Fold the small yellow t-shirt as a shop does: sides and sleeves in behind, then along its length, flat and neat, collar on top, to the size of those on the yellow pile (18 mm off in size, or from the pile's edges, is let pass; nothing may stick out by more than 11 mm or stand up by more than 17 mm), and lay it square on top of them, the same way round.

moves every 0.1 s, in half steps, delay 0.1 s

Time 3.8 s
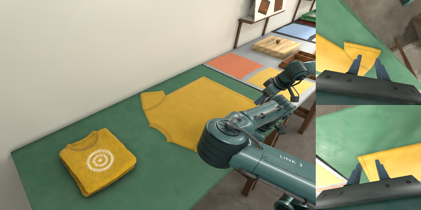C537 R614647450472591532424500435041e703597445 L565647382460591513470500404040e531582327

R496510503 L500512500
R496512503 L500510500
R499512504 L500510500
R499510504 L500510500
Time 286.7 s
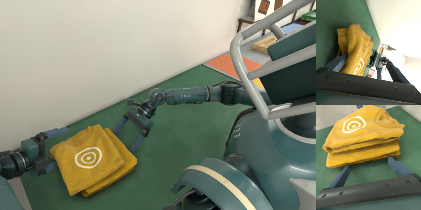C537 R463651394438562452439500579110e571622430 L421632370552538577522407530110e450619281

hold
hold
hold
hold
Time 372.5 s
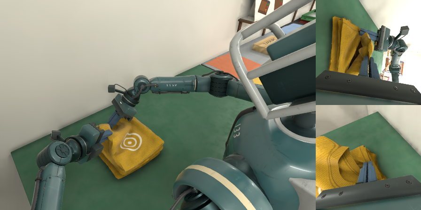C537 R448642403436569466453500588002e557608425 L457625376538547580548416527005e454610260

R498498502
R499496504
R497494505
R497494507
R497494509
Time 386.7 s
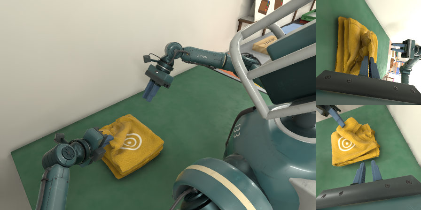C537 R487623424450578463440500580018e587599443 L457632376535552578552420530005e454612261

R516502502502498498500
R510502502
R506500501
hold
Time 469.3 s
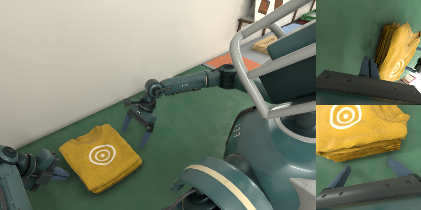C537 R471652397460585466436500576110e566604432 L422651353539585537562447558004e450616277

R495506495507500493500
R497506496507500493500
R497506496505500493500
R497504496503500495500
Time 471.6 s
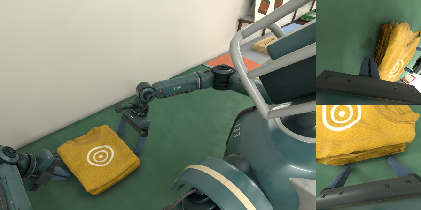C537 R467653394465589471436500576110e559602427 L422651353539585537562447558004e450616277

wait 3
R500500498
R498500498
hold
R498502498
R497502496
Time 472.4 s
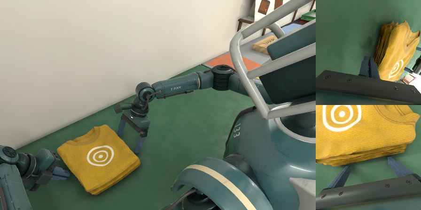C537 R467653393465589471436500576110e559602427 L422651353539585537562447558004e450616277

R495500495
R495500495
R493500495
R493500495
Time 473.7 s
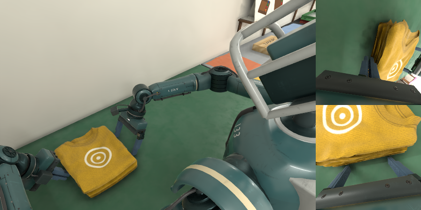C537 R464653391465589471436500576110e556602425 L422651353539585537562447558004e450616277

hold
R498500498
L502502502
R495500497
R495500497500502502500
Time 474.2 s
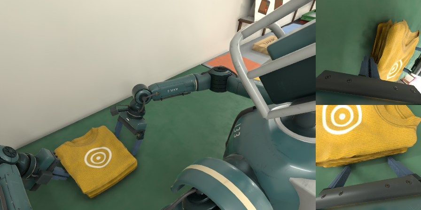C537 R464653391465589471436500576110e556602424 L422651353539585537562447558004e450616277

R495500497
hold
R498500498
hold
R502500502 L498500498
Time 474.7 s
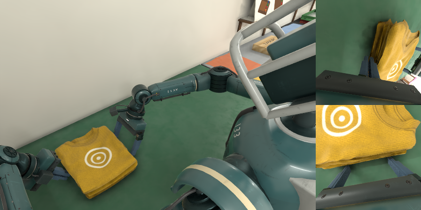C537 R463653390465589471436499577110e555602424 L422651353539585537562447558004e450616277

R505500503 L493498495
R509498509 L489496492
R514494512 L486492488
R514488514 L486488486
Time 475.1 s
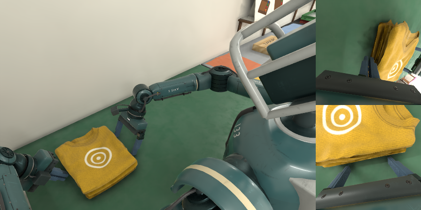C537 R465653392464589471436499577110e557602426 L420650352539585537562447557004e449615277

R514484510 L486482488
R511482508 L489480492
R507482505 L493478493
R505484503 L495484497
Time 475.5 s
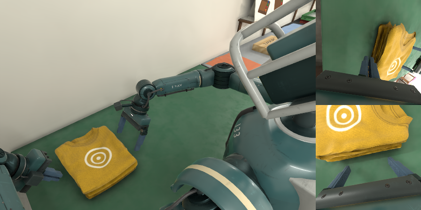C537 R467649393464589471436499577110e559600428 L418646350539585537562447558004e449614277

R502490502 L498488498
R502496502
L500498500
hold
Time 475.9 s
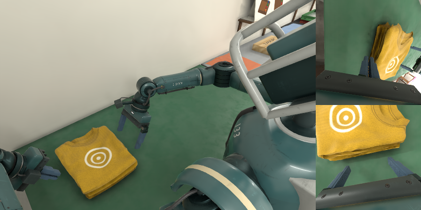C537 R468648394464589471436499577110e560599428 L418644349539585537562447558004e449613278

hold
R500498500 L500498500498500500540
R500494500 L500494500498500500540
R500488500 L500486500500500500540
R500482500500500498500 L500480498500498500540
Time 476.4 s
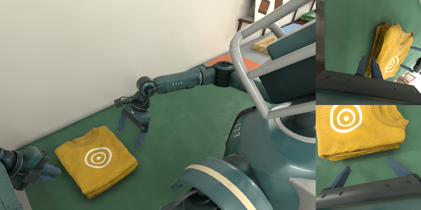C537 R468646394464589471436499577110e560598429 L417643349539585536562447558024e448613278

R502476500 L500472498498498502540
R502470500 L502466500496498503540
R502466500502500500500 L502460500496498503540
R500462500 L502458500498498502540
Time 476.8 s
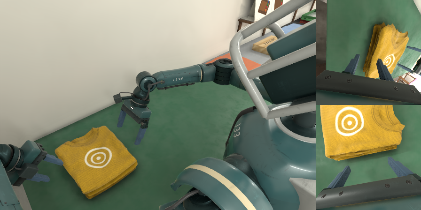C537 R468640394465589472436500577110e560595429 L418636349537586535562449560060e448610278

R502458498502498498500 L504454501498498502540
R502456498 L509452503496498503540
R499452496 L513450508496498503532
R499450496500500498500 L516450510496496503500e493474507
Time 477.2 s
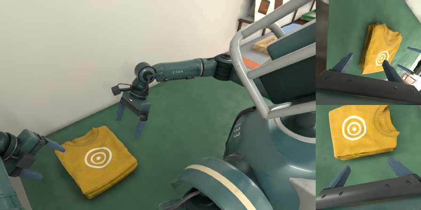C537 R469630393466590472436500576110e559590428 L420624350534588534562452562100e447607280

R499450494 L520452511497496505500e492468503
R499450492 L522452513497498505500e495472505
R501452492502500500500 L525456516496498503500e496478511
R499454492 L525460518496498503500e496476511
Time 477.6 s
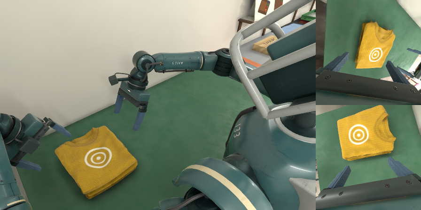C537 R469620391467590472435500576110e558584426 L424616353531589532562455565110e446602281

R498458490 L527462518496498503500e497478509
R498460490500500498500 L527464516496498503500e497478509
R498464490 L525470516498498502500e497478507
R497468492 L520474513498498502500e497482509
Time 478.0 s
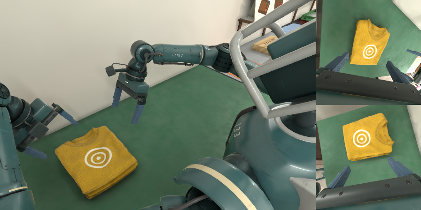C537 R468611389468591472435500576110e556579424 L429608356528591530562458567110e445597283

R499474492 L516478512e499488506
R497478494 L514482510498498500500e499484504
R500488498 L511488506
R500492500 L507494503
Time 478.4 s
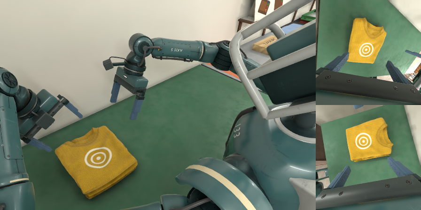C537 R468607388468591472435500576110e555577422 L432604358527591530561460568110e445594284

R500496500 L502498502
hold
hold
hold
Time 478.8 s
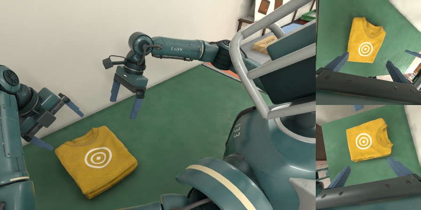C537 R468606388468591472435500576110e555577422 L433604358527591530561460568110e445594285

hold
hold
hold
hold
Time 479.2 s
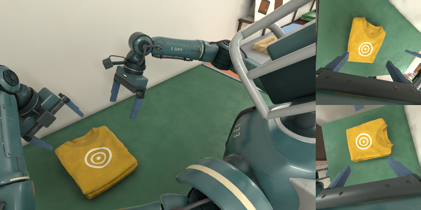C537 R468606388468591472435500576110e555577422 L433604359528591530561459568110e445594285

hold
hold
hold
hold
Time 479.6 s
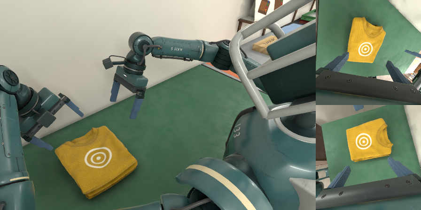C537 R468606388468591472435500576110e555577422 L433604359528591530561459568110e445594285

done
